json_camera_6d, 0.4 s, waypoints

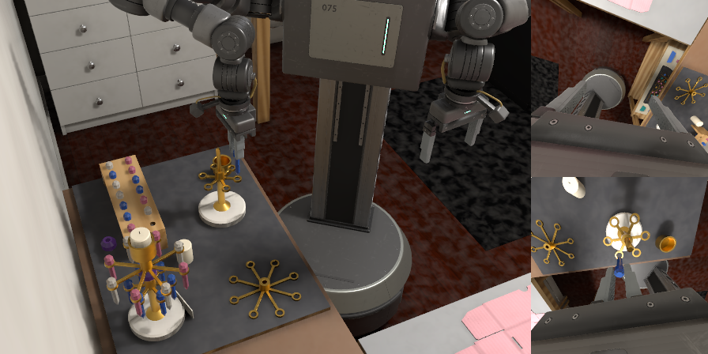R -67 -62 1407, 0 74 67, -47 -59 66, 17. L 383 -63 1266, 0 74 67, -88 31 -35, 110. Base. Camera 1116, 0 -74 -67
{"right": {"position": [-0.067, -0.062, 1.407], "rotation": [-0.885, 0.314, -0.343, -0.465, -0.592, 0.658], "gripper": 0.017}, "left": {"position": [0.383, -0.063, 1.266], "rotation": [0.467, 0.593, -0.656, -0.884, 0.315, -0.345], "gripper": 0.110}, "base": [0.000, 0.000, 0.000]}

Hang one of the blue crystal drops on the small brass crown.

{"right": {"position": [-0.070, -0.057, 1.408], "rotation": [-0.885, 0.314, -0.343, -0.465, -0.592, 0.658], "gripper": 0.009}, "left": {"position": [0.383, -0.062, 1.266], "rotation": [0.467, 0.593, -0.656, -0.884, 0.315, -0.345], "gripper": 0.110}, "base": [0.000, 0.000, 0.000]}
